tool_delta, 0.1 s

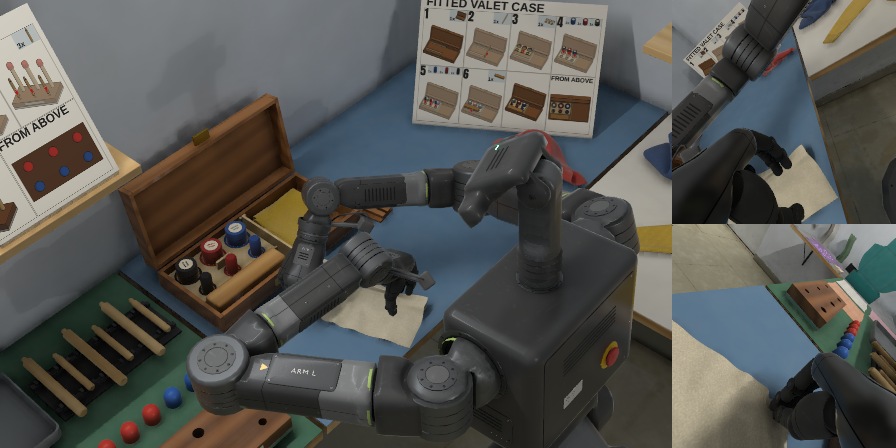R -119 1478 1318, 0 100 0, -40 0 -91, 0, tips 15 44 124, 23 49 125, 5 45 124, -9 40 59, -21 39 53. L 50 1373 1231, 0 100 0, -43 0 -90, 40, tips 15 -19 124, 23 -74 125, 6 -74 125, -10 -40 66, -22 -39 60. Base. Camera 1496, -3 69 72, 100 5 0

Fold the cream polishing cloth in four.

R501499484t503527486i497486494m499490494r500501499l500501499 L500500500500500500501t500500500i501500500m499500500r500500500l500500500 B500500500
